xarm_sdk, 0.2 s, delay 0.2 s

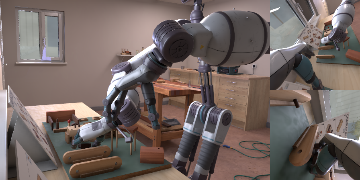R 738 123 40, 6 -69 -72, 100 -2 9, 42, tips 21 15 153, 21 101 155, 9 54 93. L 701 487 246, 0 0 -100, -56 83 0, 119, tips 22 14 152, 30 -130 154, 6 -130 154. Base. Camera 1010 1079 437, -46 -87 -15, -89 46 3
right.set_servo_cartesian([738.4, 122.9, 40.4, 172.5, 43.2, 83.8])
right.set_gripper_position(300)
right.move_thumb(21.2, 15.1, 153.1)
right.move_index(21.4, 101.0, 154.9)
right.move_middle(8.9, 54.0, 93.0)
left.set_servo_cartesian([700.6, 486.8, 246.3, 179.8, 0.0, -146.1])
left.set_gripper_position(850)
left.move_thumb(21.5, 13.6, 151.9)
left.move_index(29.9, -129.6, 153.6)
left.move_middle(5.8, -130.2, 154.5)
base.move(0.0, 0.0, 0.0)

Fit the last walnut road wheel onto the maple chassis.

right.set_servo_cartesian([738.4, 122.9, 39.4, 172.6, 43.2, 83.9])
right.set_gripper_position(250)
right.move_thumb(20.9, 22.0, 153.0)
right.move_index(21.4, 96.0, 154.9)
right.move_middle(8.9, 54.0, 93.2)
left.set_servo_cartesian([700.5, 486.6, 245.5, 179.8, -0.1, -146.1])
base.move(0.0, -0.1, 0.0)
